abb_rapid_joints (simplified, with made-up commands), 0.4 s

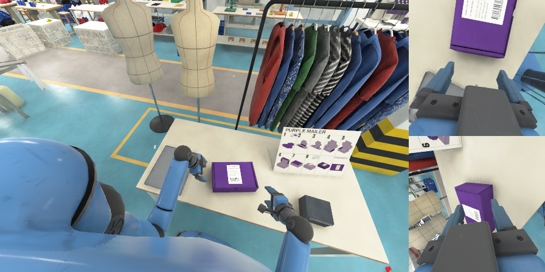R joints 8 -26 129 22 -65 59, 414 -186 159, 65 25 -72, -67 -25 -70, 60. L joints 1 -6 119 21 -98 -66, 437 145 147, 23 -35 -91, -93 -35 -10, 94. Torso joints 781. Camera 101 27 882, 60 21 -78, 33 -94 0
T_ROB_R: MoveAbsJ [8.0,-26.1,129.2,22.0,-64.5,58.6], v10, fine, tool0;
T_ROB_R: g_MoveTo 59.6;
T_ROB_L: MoveAbsJ [1.3,-5.9,118.6,21.0,-98.4,-66.4], v10, fine, tool0;
T_ROB_L: g_MoveTo 93.8;
Set_torso [781.4];

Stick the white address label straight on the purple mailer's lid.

T_ROB_R: MoveAbsJ [7.9,-26.2,129.3,21.9,-64.5,58.7], v10, fine, tool0;
T_ROB_L: MoveAbsJ [1.3,-5.9,118.6,20.9,-98.4,-66.4], v10, fine, tool0;
